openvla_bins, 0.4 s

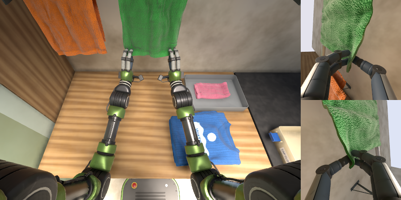R 100 -228 676, -15 -96 -22, 14 20 -97, 0, tips 0 -6 141, 12 9 143, -12 8 144. L -97 -229 682, 14 -97 -22, 15 -20 97, 0, tips 0 6 140, 12 -10 144, -12 -9 143. Base. Head 0 57. Camera 860, 0 -54 -84

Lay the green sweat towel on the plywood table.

128 127 127 128 128 128 0 128 130 127 128 126 128 128 126 127 128 127 128 128 128 128 0 128 127 128 128 129 127 128 129 128 128 128 128 128 128
